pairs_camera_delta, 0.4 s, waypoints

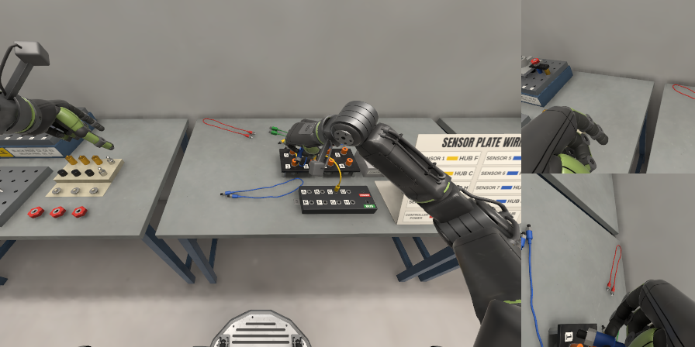R 117 -59 582, 20 35 92, -81 -46 35, 2, tips 17 34 107, 18 56 108, 6 45 62, -10 43 56, -22 42 51. L -362 -87 457, 36 37 86, 64 57 -51, 48, tips 15 -4 124, 15 -90 125, 7 -44 75, -10 -40 66, -21 -39 59. Base. Head 0 48. Camera 619, 0 -67 -75

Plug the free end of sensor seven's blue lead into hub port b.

R: position x=+48 y=+1 z=+9 rotation rx=+13.5 ry=+6.1 rz=-7.9 grip=-2 thumb thumb_x=+2 thumb_y=+8 thumb_z=-4 index index_x=+2 index_y=-8 index_z=-4 middle middle_x=+0 middle_y=+0 middle_z=+1 ring ring_x=+0 ring_y=+0 ring_z=+0 little little_x=+0 little_y=+0 little_z=+0 | L: position x=+0 y=+0 z=+0 rotation rx=-0.1 ry=+0.2 rz=+0.4 grip=-1 thumb thumb_x=+0 thumb_y=+0 thumb_z=+0 middle middle_x=+0 middle_y=+0 middle_z=+0 ring ring_x=+0 ring_y=+0 ring_z=-1 little little_x=+1 little_y=+0 little_z=+0 | base forward=+0 left=+0 turn_left=+0.0 | head pan=-0.8 tilt=-0.7
